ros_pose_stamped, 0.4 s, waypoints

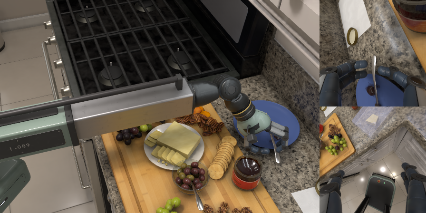R 510 -7 1100, 28 34 -90, 28 -92 -26, 126, tips 0 -75 146, 12 74 147, -12 74 147. L 727 638 950, 67 2 -74, -72 -22 -66, 20, tips 0 19 130, 12 -18 131, -12 -18 131. Camera 717 -99 1788, -30 64 -71, 90 43 1
right_pose: {position: {x: 0.5096, y: -0.0073, z: 1.0999}, orientation: {x: -0.968, y: -0.119, z: -0.162, w: 0.153}}
right_gripper: {position: 0.1261}
right_thumb: {thumb_x: 0.0000, thumb_y: -0.0749, thumb_z: 0.1456}
right_index: {index_x: 0.0115, index_y: 0.0736, index_z: 0.1467}
right_middle: {middle_x: -0.0115, middle_y: 0.0736, middle_z: 0.1467}
left_pose: {position: {x: 0.7273, y: 0.6379, z: 0.9496}, orientation: {x: -0.732, y: 0.579, z: -0.274, w: 0.232}}
left_gripper: {position: 0.0202}
left_thumb: {thumb_x: 0.0000, thumb_y: 0.0191, thumb_z: 0.1295}
left_index: {index_x: 0.0115, index_y: -0.0180, index_z: 0.1308}
left_middle: {middle_x: -0.0115, middle_y: -0.0184, middle_z: 0.1308}

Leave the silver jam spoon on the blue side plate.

right_pose: {position: {x: 0.5095, y: -0.0074, z: 1.1000}, orientation: {x: -0.967, y: -0.119, z: -0.162, w: 0.153}}
left_pose: {position: {x: 0.7126, y: 0.6365, z: 0.9799}, orientation: {x: -0.732, y: 0.579, z: -0.274, w: 0.232}}
left_gripper: {position: 0.0452}
left_thumb: {thumb_x: 0.0000, thumb_y: 0.0319, thumb_z: 0.1302}
left_index: {index_x: 0.0115, index_y: -0.0309, index_z: 0.1307}
left_middle: {middle_x: -0.0115, middle_y: -0.0303, middle_z: 0.1307}
